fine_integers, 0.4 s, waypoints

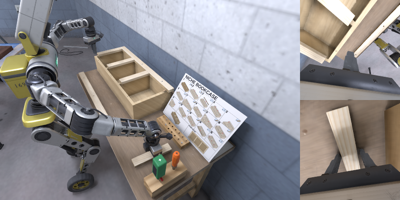R 459 -510 14, 0 0 -100, 8 -100 0, 59. L 330 299 253, -1 0 -100, -82 -57 1, 0. Base. Camera 267 -936 810, 29 69 -66, 93 -38 1
45906,-51045,1379,31380,1284,-11,5949,33019,29892,25342,27787,-14620,-142,0,0,0,0

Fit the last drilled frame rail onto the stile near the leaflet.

45891,-51068,1398,31380,1277,-14,3343,33040,29889,25373,27787,-14621,-143,0,2,0,0
